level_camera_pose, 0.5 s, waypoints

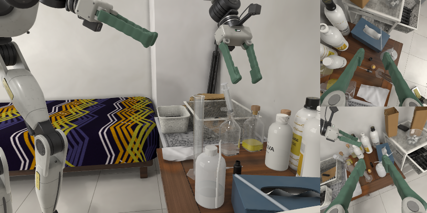R -28 -20 553, 87 49 -10, -15 6 -99, 45. L 236 88 623, 12 81 -57, -96 -6 -29, 50. Camera 412, -1 26 97, 100 2 0
R493495388587549490485506401045 L559522406512581443404494471050

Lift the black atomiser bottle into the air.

R507486387592539497496500400045 L558517405492592462402501522050
